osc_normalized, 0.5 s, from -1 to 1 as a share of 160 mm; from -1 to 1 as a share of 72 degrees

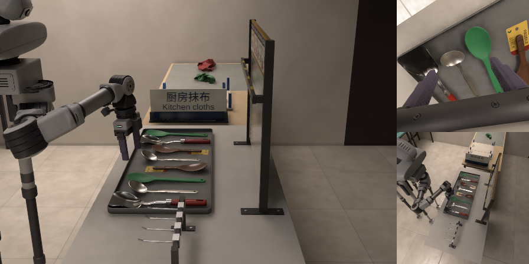R 561 -43 138, 8 0 -100, 24 97 2, 89. Base. Camera 841 -1394 686, -4 94 -34, 100 4 -1

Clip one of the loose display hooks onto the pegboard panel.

[0.199, -0.460, 0.074, 0.114, -0.156, -0.555, 0.53, 0.000, 0.000, 0.000]
